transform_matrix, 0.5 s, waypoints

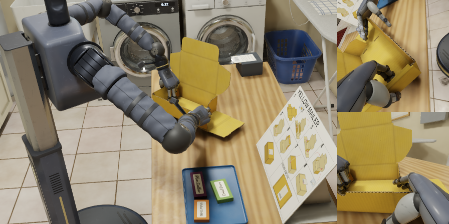R 493 -105 62, 12 71 -69, 97 5 22, 96, tips 15 -11 124, 21 103 125, 4 104 126, -12 105 122, -27 101 104. L 495 123 47, -3 18 -98, -12 98 18, 22, tips 16 -32 125, 24 -71 125, 6 -67 125, -10 -42 60, -21 -40 55. Base. Camera -311 -1394 1084, 40 74 -55, 86 -51 -7
right matrix: -0.196 0.974 0.117 0.493 0.699 0.055 0.713 -0.105 0.688 0.221 -0.691 0.062; gripper: 0.096; thumb: 0.015 -0.011 0.124; index: 0.021 0.103 0.125; middle: 0.004 0.104 0.126; ring: -0.012 0.105 0.122; little: -0.027 0.101 0.104
left matrix: -0.992 -0.124 -0.028 0.495 -0.127 0.975 0.181 0.123 0.005 0.183 -0.983 0.047; gripper: 0.022; thumb: 0.016 -0.032 0.125; index: 0.024 -0.071 0.125; middle: 0.006 -0.067 0.125; ring: -0.010 -0.042 0.060; little: -0.021 -0.040 0.055
base: 0.000 0.000 0.000

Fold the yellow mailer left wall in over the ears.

right matrix: -0.196 0.974 0.117 0.493 0.699 0.055 0.713 -0.104 0.688 0.222 -0.691 0.062; thumb: 0.015 -0.010 0.124; index: 0.021 0.104 0.125; middle: 0.004 0.105 0.126; little: -0.028 0.104 0.102
left matrix: -0.991 -0.121 -0.049 0.496 -0.131 0.915 0.382 0.121 -0.001 0.386 -0.923 0.033; gripper: 0.013; thumb: 0.016 -0.040 0.123; index: 0.024 -0.070 0.125; middle: 0.006 -0.066 0.124; ring: -0.010 -0.041 0.060
